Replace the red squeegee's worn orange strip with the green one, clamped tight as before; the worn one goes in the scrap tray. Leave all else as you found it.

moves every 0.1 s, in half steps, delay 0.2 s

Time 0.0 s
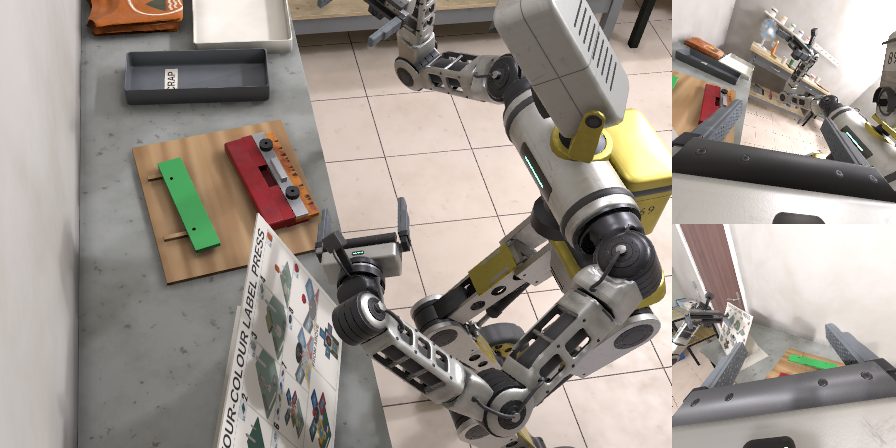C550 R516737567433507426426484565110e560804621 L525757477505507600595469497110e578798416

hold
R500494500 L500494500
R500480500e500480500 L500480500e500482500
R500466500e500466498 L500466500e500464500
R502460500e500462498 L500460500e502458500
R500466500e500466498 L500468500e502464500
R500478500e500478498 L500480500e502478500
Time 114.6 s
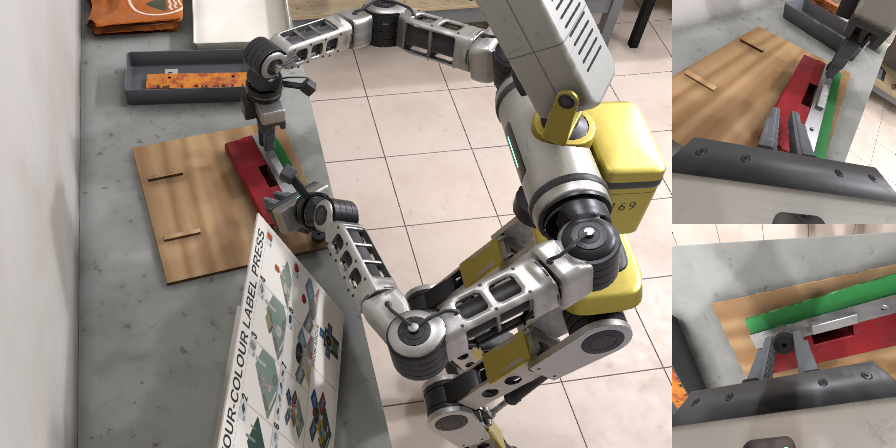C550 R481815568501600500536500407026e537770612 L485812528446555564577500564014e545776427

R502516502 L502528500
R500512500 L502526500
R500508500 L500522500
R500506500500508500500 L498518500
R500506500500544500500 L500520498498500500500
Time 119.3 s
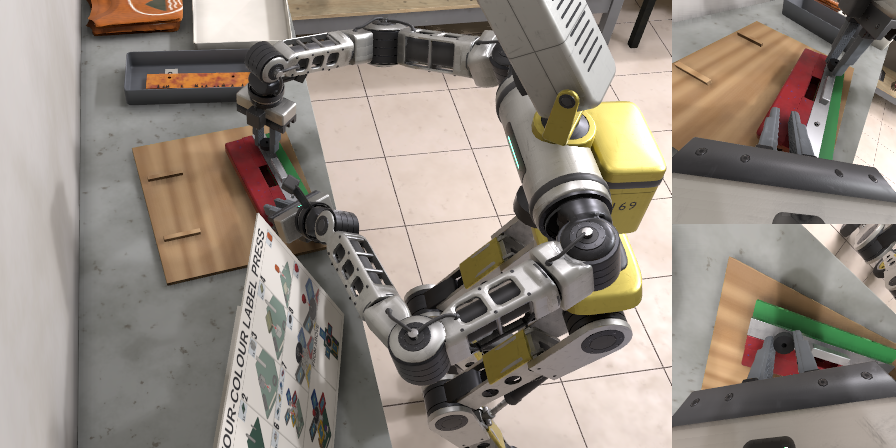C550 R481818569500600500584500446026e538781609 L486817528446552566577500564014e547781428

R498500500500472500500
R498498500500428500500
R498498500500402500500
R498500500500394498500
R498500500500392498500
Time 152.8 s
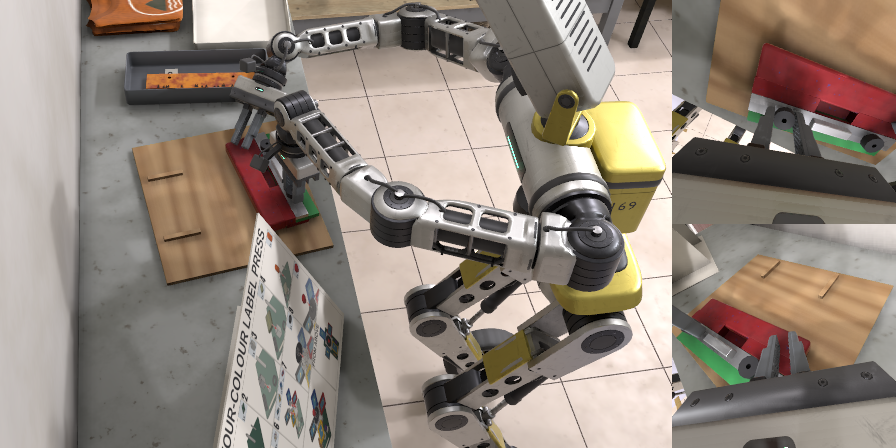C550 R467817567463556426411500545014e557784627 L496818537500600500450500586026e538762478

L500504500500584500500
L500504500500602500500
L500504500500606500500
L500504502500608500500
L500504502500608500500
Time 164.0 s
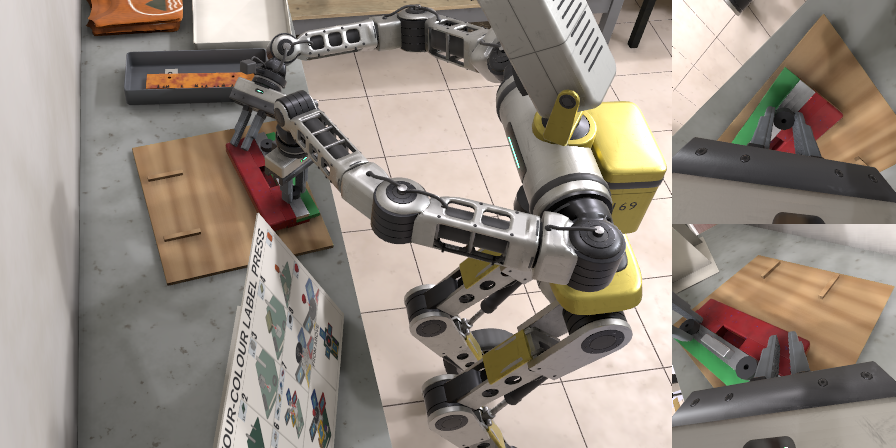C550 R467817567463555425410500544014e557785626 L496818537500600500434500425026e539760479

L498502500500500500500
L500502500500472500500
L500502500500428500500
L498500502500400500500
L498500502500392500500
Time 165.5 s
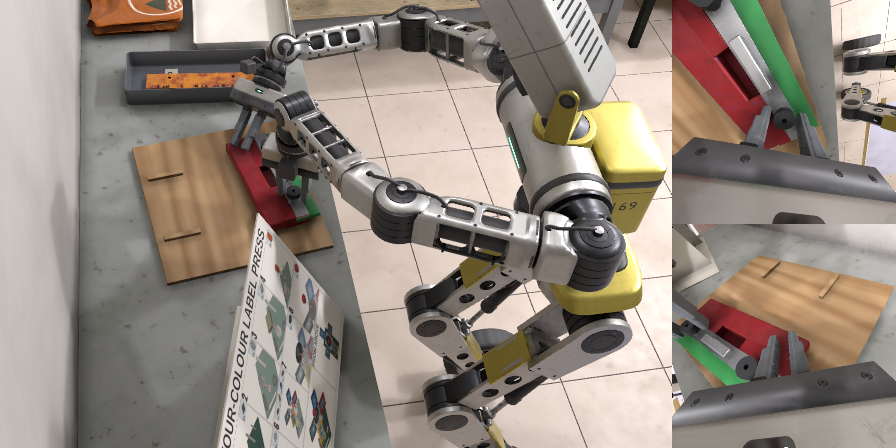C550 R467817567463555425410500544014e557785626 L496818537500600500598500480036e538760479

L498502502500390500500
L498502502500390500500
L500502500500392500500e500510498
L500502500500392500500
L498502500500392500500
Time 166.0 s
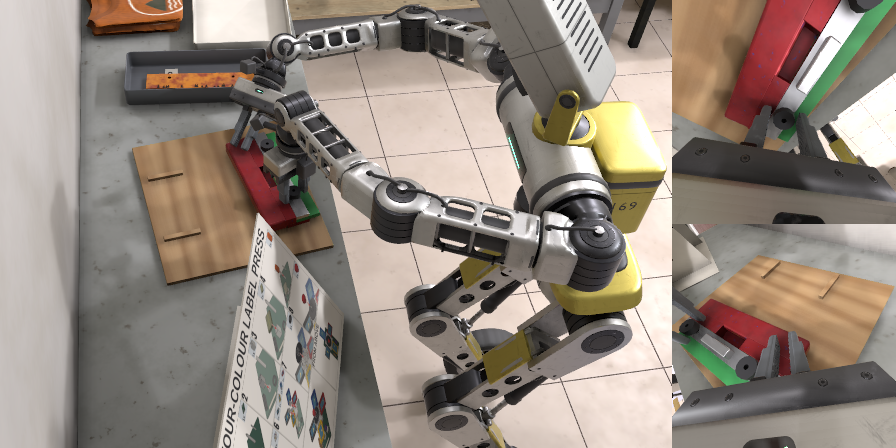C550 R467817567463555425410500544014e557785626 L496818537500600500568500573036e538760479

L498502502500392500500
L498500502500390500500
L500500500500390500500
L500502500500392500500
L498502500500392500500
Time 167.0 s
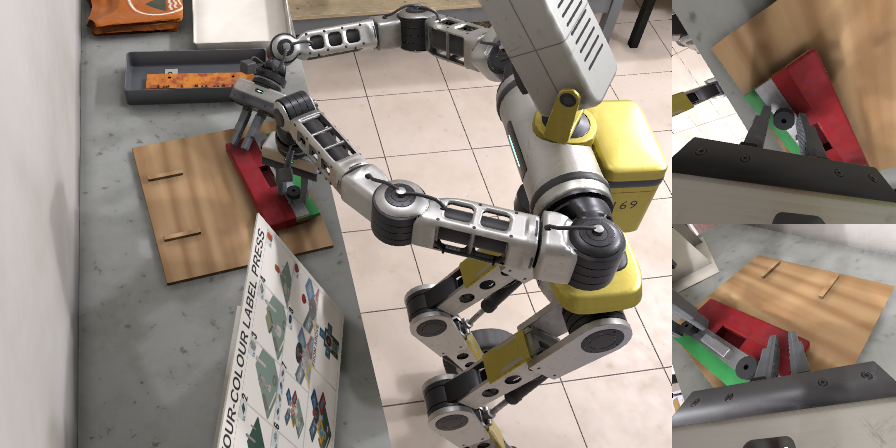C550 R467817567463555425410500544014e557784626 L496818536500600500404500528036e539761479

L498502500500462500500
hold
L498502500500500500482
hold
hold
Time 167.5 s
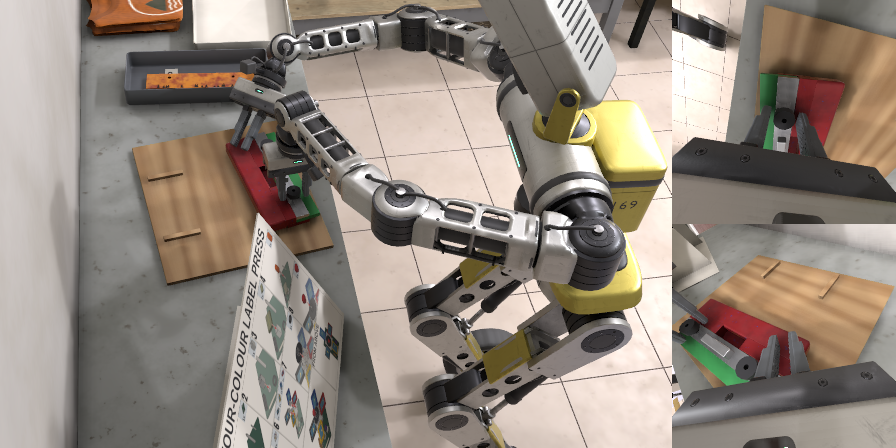C550 R467817567463555425410500544014e557784626 L496818537500600500404500471036e538761478

hold
hold
L500500500500528500500
L500500500500572500500
L500500500500600500500
L500500502500608500500
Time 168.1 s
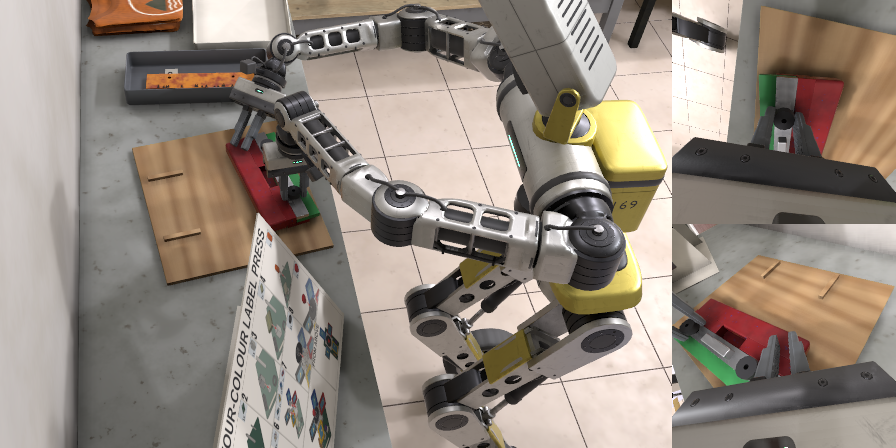C550 R467817567463555425410500544014e557784626 L496818537500600500402500479026e538761478

L500500502498610500500
L500500500500610500500
L500500500500608500500
L500500500500608500500
L500500500500608500500
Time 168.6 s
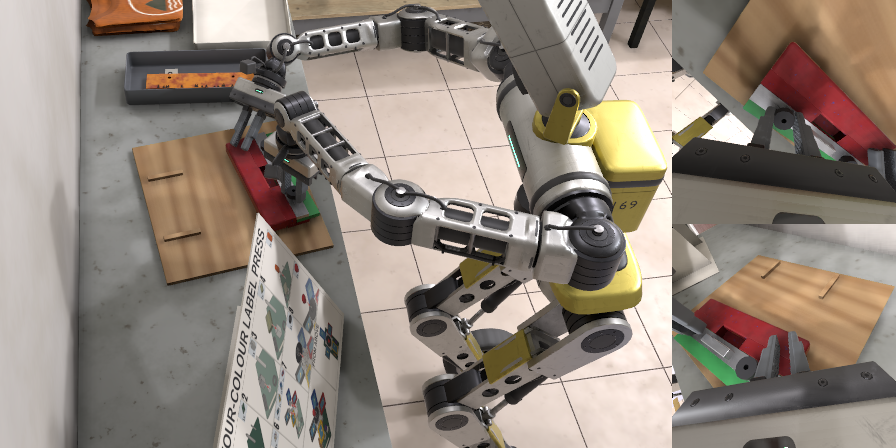C550 R467817567463555425410500544014e557784626 L496818537500600500429500570026e538761478

L500500500500608500500
L500500500500608500500
L500500500500610500500
L500500500500610500500
L500500500500608500500
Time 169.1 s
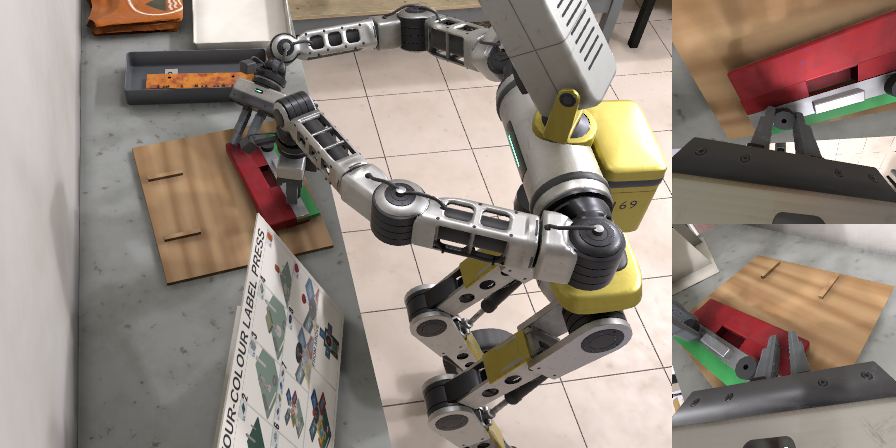C550 R467817567463555425410500544014e557784626 L496818537500600500522500598026e538761478

L500500500500608502500
L500500500500608502500
L500500500500608500500
L498500500498610502500
L498500500500610502500
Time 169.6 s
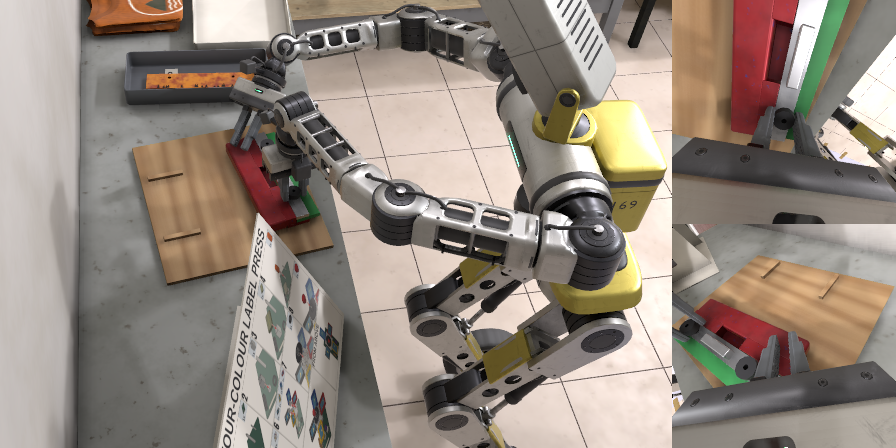C550 R467817567463555425410500544014e557784626 L496818537500600501595500532026e538760478

L498500500500608500500
L498500500500608500500
L498500500500608500500
L498500500500608500500
L498500500500608500500
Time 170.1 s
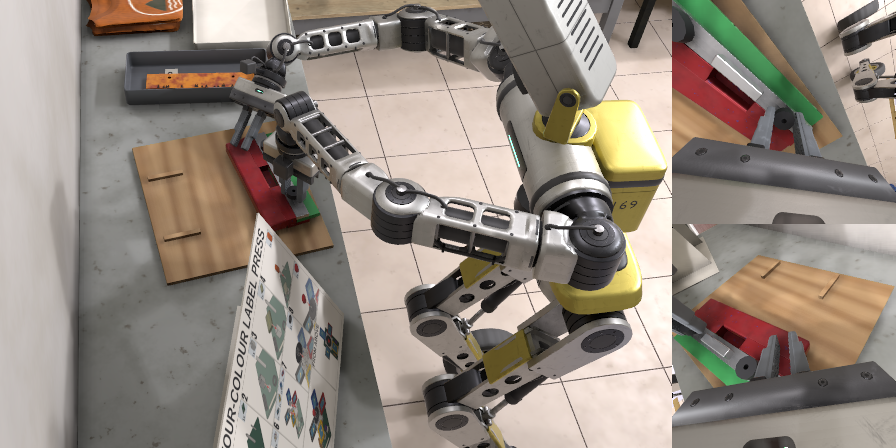C550 R467817567463555425410500544014e557784626 L496818537500600500577500436026e539760479

L498500500500610500500
L498500500500610500500
L498500500500608500500
L498500500500608500500
L498500500500580500500
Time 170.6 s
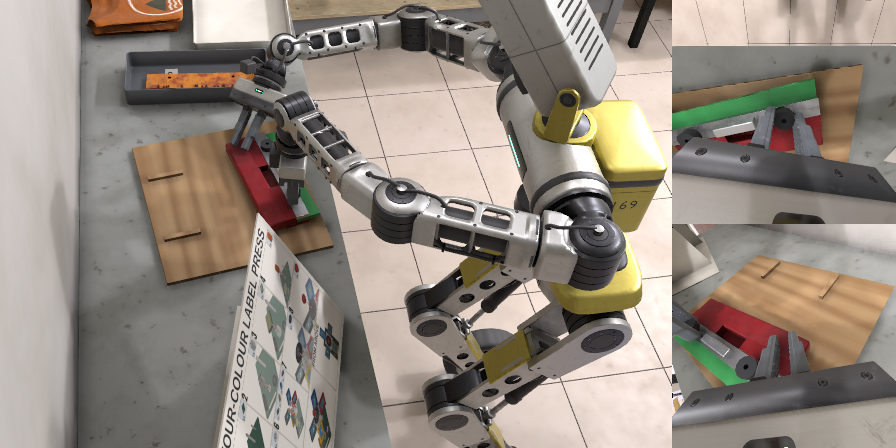C550 R467817567463555425410500544014e557784626 L496818537500600500485500401026e539760479

L498500500500536500500
hold
hold
L498500502500500500510
hold
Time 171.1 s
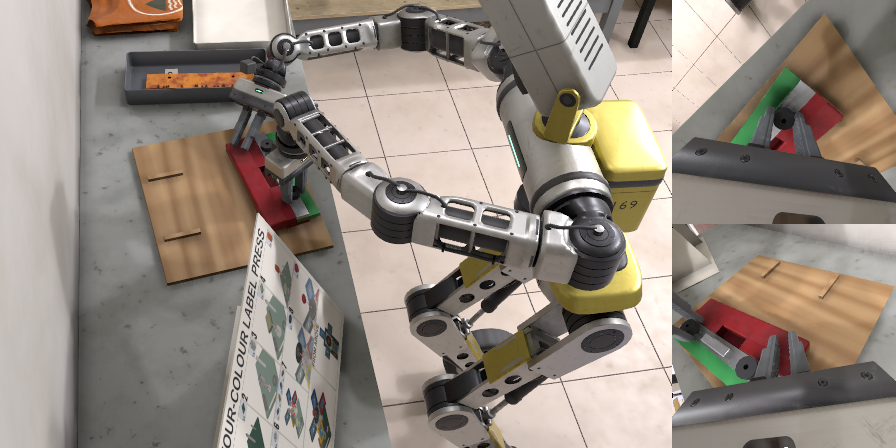C550 R467817567463555425410500544014e557784626 L496818537500600500434500425026e539760479

hold
hold
L500502500500490500500
L500502500500450500500
L500502500500410500500
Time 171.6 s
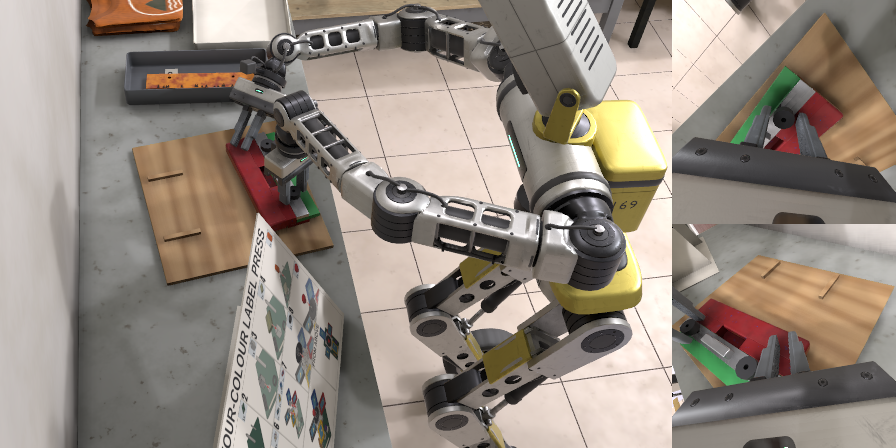C550 R467817567463555425410500544014e557784626 L496818537500600500434500425036e539760479

L500502502500394500500
L498502502500392500500
L498502500500392500500
L498502500500392500500
L498500500502392500500
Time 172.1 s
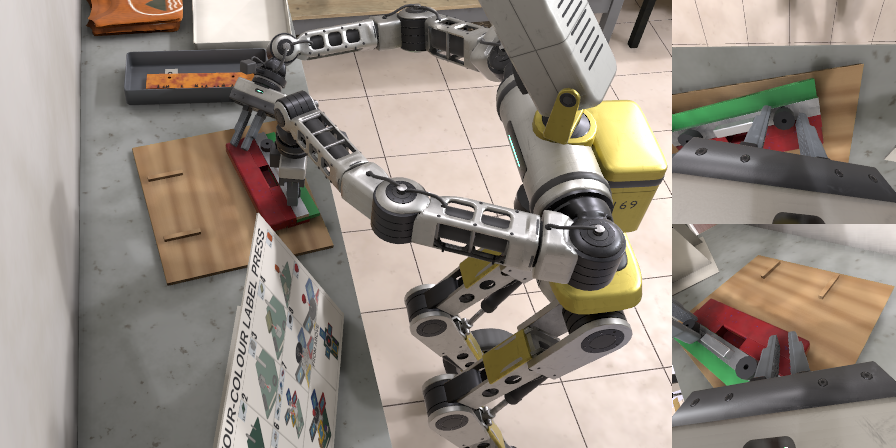C550 R467817567463555425410500544014e557784626 L496818537500600500504500400036e539760479

L500500502502392500500
L500502502500392500500
L500502502500392498500
L498502500500390498500
L498502500500390500500
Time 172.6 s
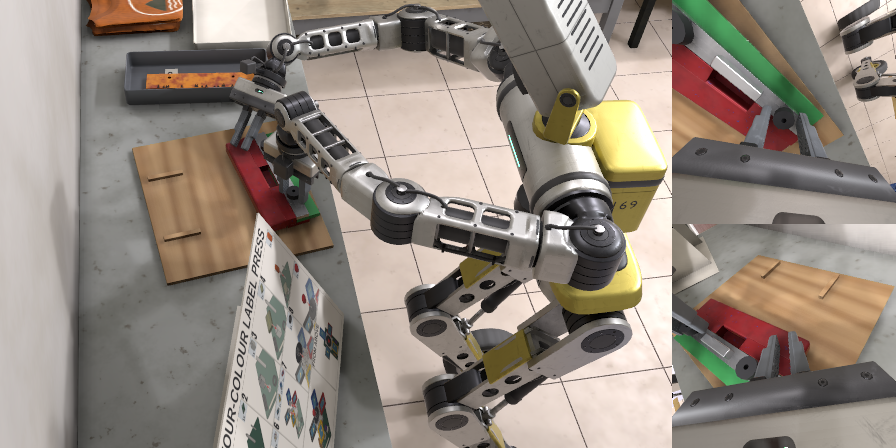C550 R467817567463555425410500544014e557784626 L496818537500600500587500451036e538760478

L500502500500392500500e498508498
L498500500500392500500
L498502500500392500500
L498500502500392500500
L498502500500392500500
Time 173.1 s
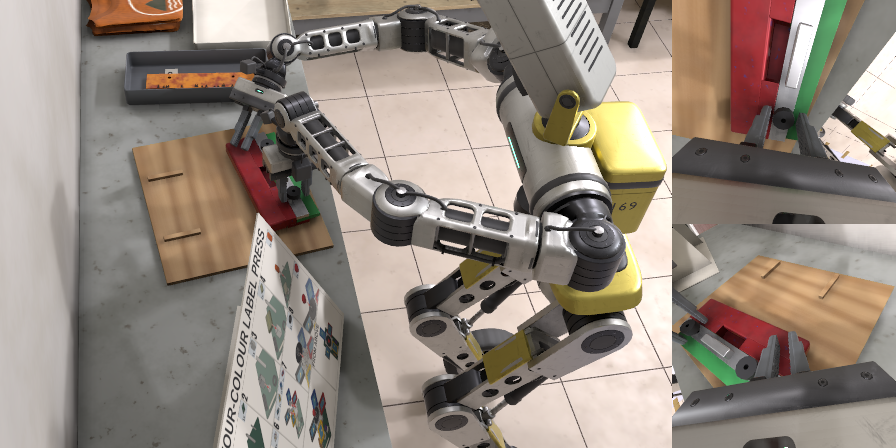C550 R467817567463555425410500544014e557785626 L496818537500600500587500549036e538761478

L498502500500392500500
L500502500500392500500
L500500502500390498500
L498500502500390498500
L498502500500392500500
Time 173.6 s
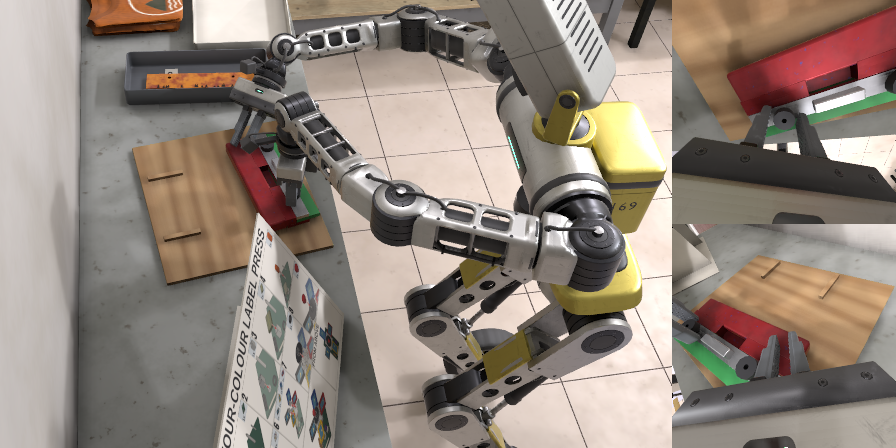C550 R467817567463555425410500544014e557785626 L496818537499600500504500600036e538761478

L500502500500392500500
L498502500500392500500
L498502502500392498500
L500502502500392498500
L500500500500392500500
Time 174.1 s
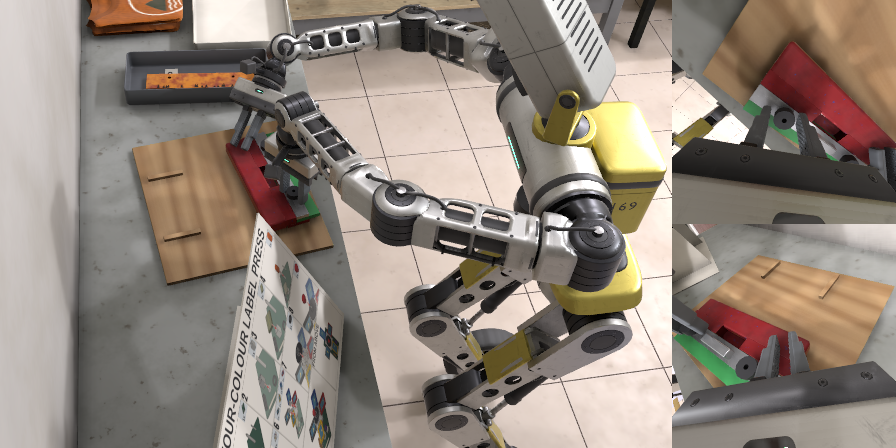C550 R467817567463555425410500544014e557785626 L496818536499600500417499555036e538761478

L498500500500402500500
L498502500500440500500
hold
hold
L498502500500500498482
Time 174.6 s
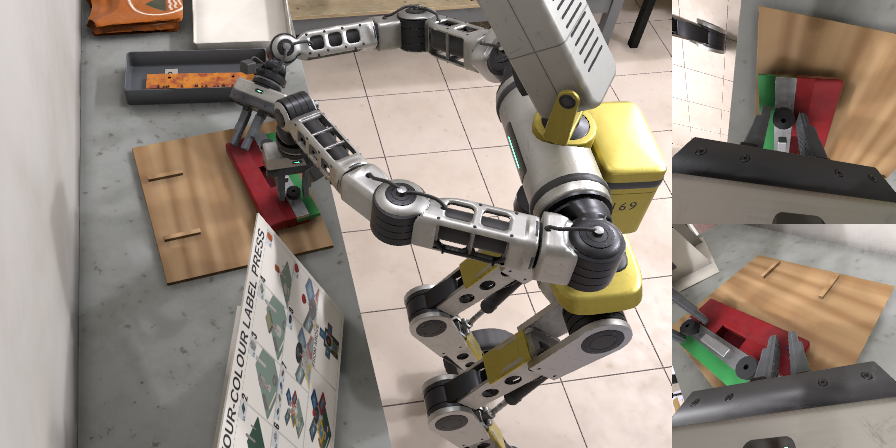C550 R467817567463555425410500544014e557785626 L496818537499600500404500473036e538760478

hold
L500500502
hold
L500500502500512500500
L500500502500550500500
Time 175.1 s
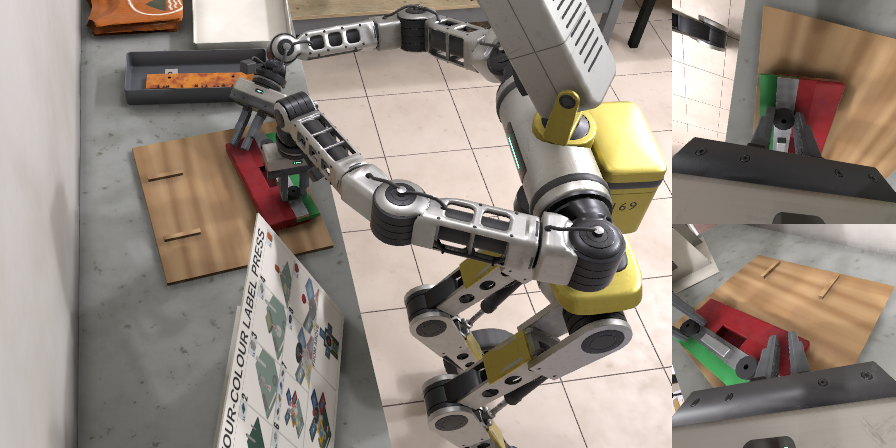C550 R467817567463555425410500544014e557785626 L496818536500600500404500471026e538761478

L500500502500588500500
L500500502500606500500
L500500502500608500500
L500500502500608500500
L500500502500610500500
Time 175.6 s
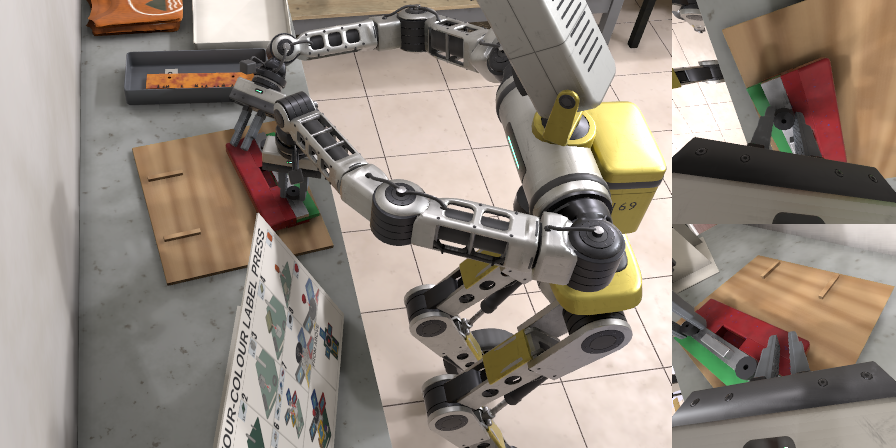C550 R467817567463555425410500544014e557785626 L496818536500600500404500526026e538761478

L500500502500610500500
L500500502500608500500
L500500502500608500500
L500500500500610500500
L500500500500610500500
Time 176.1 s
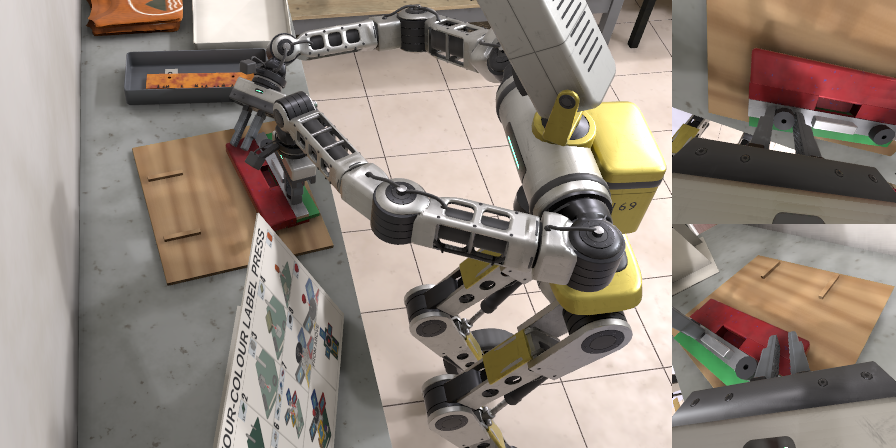C550 R467817567463555425410500544014e557785626 L496818536500600500472500596026e539760479

L500500500500608500500
L500500500500608500500
L500500500500608500500
L500500500500608500500
L500500500500610500500
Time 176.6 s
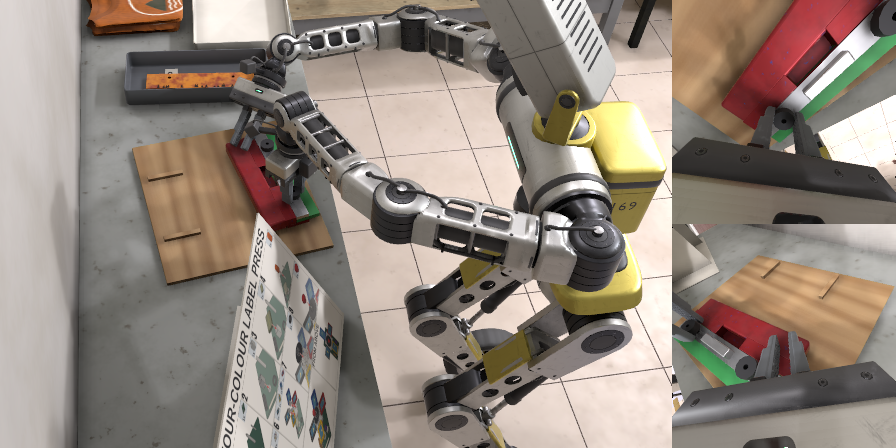C550 R467817567463555425410500544014e557785626 L496818537500600500567500574026e539760479

L500500500500610500500
L500500500500608500500
L500500500500608500500
L498500500500608500500
L498500500500608500500
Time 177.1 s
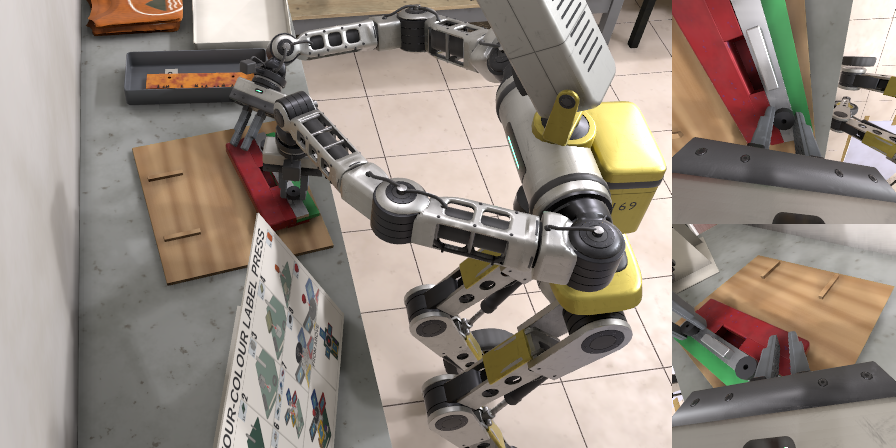C550 R467817567463555425410500544014e557785626 L496818537500600500598500481026e539760479

L498500500500608500500
L498500500502610500500
L498500500502610500500
L498500500500608500500
L498500502500608500500
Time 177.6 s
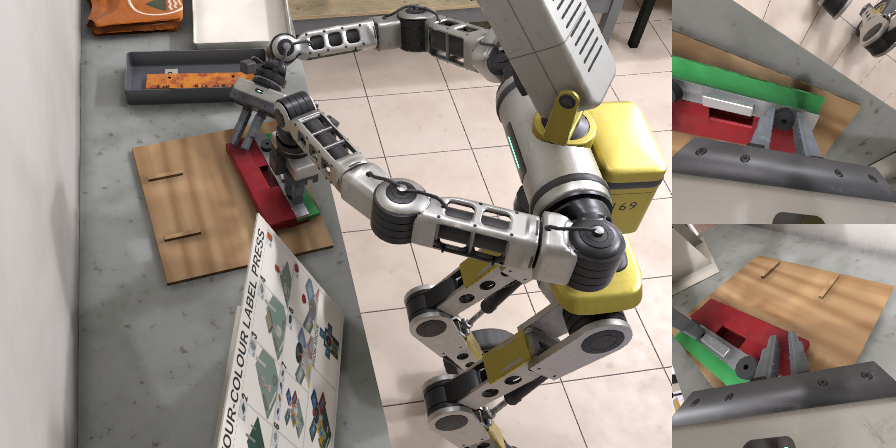C550 R467817567463555425410500544014e557785626 L496818537500600500535500406026e538760479

L498500502500608500500
L498500502500598500500
L498500502500558500500
L498500502500520500500
hold
